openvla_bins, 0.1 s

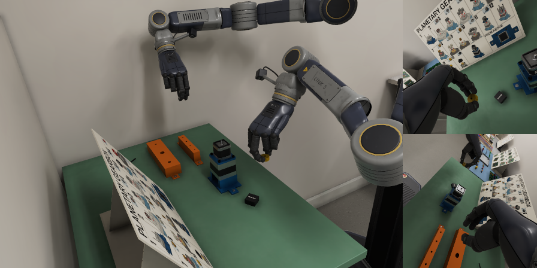R -64 -126 1030, 9 88 47, 36 41 -84, 14, tips 15 32 124, 23 61 126, 6 61 125, -10 40 66, -22 39 60. L 157 50 812, 9 88 47, 78 -36 51, 13, tips 15 -30 125, 23 -57 125, 6 -60 125, -10 -43 56, -22 -42 51. Base. Camera 607, -9 -88 -47

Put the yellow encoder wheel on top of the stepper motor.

128 128 128 128 128 128 37 128 128 128 128 128 128 128 128 128 128 128 128 128 128 128 115 119 140 128 134 131 1 128 128 128 128 128 128 128 128 128 128 128 128 128 128 128 128 128 128
